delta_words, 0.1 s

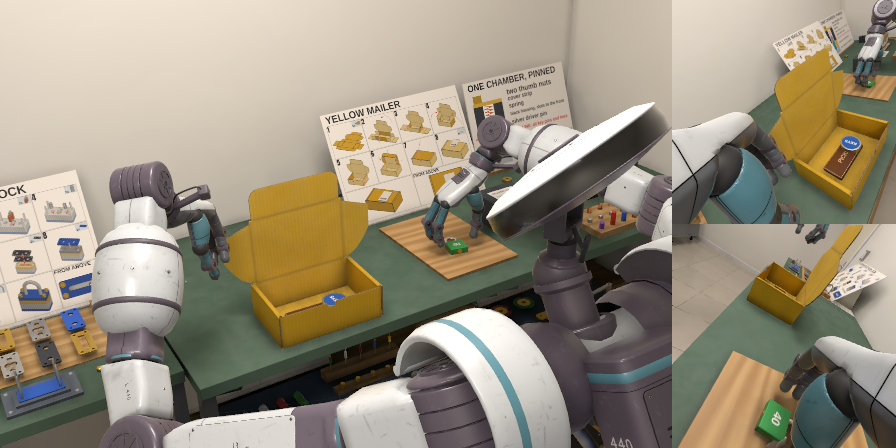R 235 920 1740, 0 100 0, -95 0 -32, 67, tips 21 14 153, 30 102 155, 6 102 154. L -268 762 1376, 26 97 -2, -7 0 -100, 36, tips 21 -30 153, 30 -86 155, 6 -86 155. Base. Camera 1849, -2 45 89, 100 5 0

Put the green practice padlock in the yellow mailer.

R right 1 down 16 tipaway 0 open 1t500500500i500500500 L near 1 open 1t500500500i500500500m500500500 B500500500
